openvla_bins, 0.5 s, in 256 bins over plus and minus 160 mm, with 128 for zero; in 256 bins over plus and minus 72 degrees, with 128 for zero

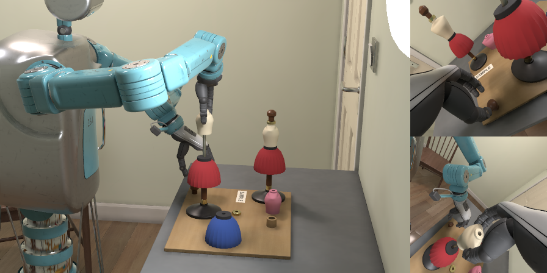R 0 -55 1703, -1 95 30, 8 -30 95, 53, tips 16 12 124, 24 80 125, 7 80 125. L -30 102 1894, 0 96 29, -100 0 -1, 35, tips 15 -22 124, 24 -72 125, 6 -72 126. Base. Camera 1504, 1 -96 -29

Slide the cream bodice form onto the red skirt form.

128 137 131 128 128 128 102 128 128 128 128 128 128 128 128 128 128 128 128 128 128 128 92 128 128 128 128 128 128 128 128 128 128 128 128
